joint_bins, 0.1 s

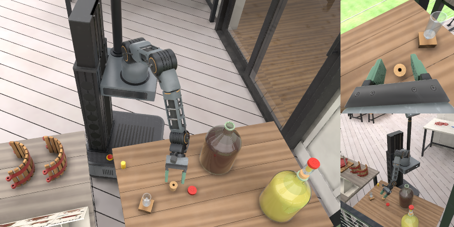R joints 58 54 95 -124 33 -31, 316 -561 807, -1 -83 -56, -100 1 0, 61. Torso joints 463. Base. Camera 231 -1204 2057, 2 63 -78, 99 7 9

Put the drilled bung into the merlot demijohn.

128 133 125 123 130 134 133 128 128 128 128
